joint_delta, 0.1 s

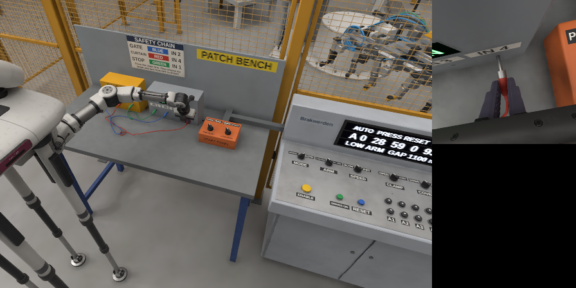R joints 13 100 97 68 -80 -85 -82, 761 -459 970, 39 2 -92, 2 -100 -1, 13. Torso joints 641. Base. Camera -384 -934 1994, 69 18 -70, 29 -96 4

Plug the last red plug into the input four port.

R504497499480502502516487 B500500500
